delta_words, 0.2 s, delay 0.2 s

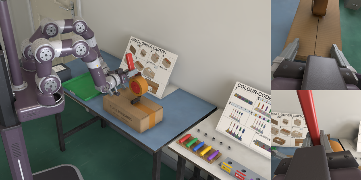R -8 953 1682, 71 0 70, 67 -28 -69, 26. L -103 1137 1767, 56 59 -58, -72 0 -70, 94. Base. Camera 2014, 0 54 84, 100 0 0

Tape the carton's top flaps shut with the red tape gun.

R left 23 down 7 away 24 tipnear 3 ccw 1 tipright 2 close 26 L left 1 down 8 near 1 tipaway 1 tipleft 1 B500500500
